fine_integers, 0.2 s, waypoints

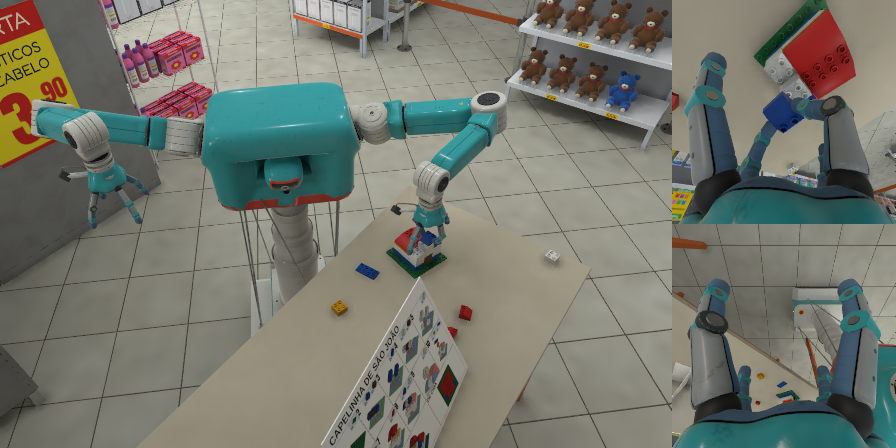R 324 -393 327, 0 0 -100, -70 71 0, 126, tips 0 -73 123, 72 0 123, 0 72 123, -72 0 123. L 347 378 130, -4 8 -100, -82 -57 -1, 25, tips 0 19 122, 75 0 122, 0 -19 122, -75 0 122. Base. Camera 1286 38 1137, -71 6 -70, 12 99 -3
32441,-39310,32701,-11936,29042,74,12610,0,-7257,12321,7240,0,12327,0,7240,12327,-7240,0,12327,34667,37757,13037,-27352,14354,1108,2493,0,1904,12171,7530,0,12198,0,-1929,12196,-7532,0,12188,0,0,0

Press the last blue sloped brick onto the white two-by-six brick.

32577,-39356,32634,-11947,29057,80,12610,0,-7253,12323,7235,0,12329,0,7235,12329,-7235,0,12329,34759,37757,12964,-27353,14362,1126,997,0,-498,10640,7521,0,12205,0,1489,9792,-7524,0,12148,-3182,98,-546
